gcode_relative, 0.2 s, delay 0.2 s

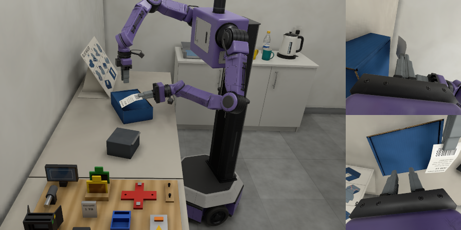R 538 -11 187, 0 0 -100, -13 99 0, 30. L 480 108 139, 99 2 -12, 12 1 99, 0. Base. Camera 771 1483 793, -28 -83 -47, -95 29 6

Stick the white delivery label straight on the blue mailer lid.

T2 G91 G1 X-5.4 Y-42.3 Z-1.4 A0.1 B0.0 C1.8 S0.0
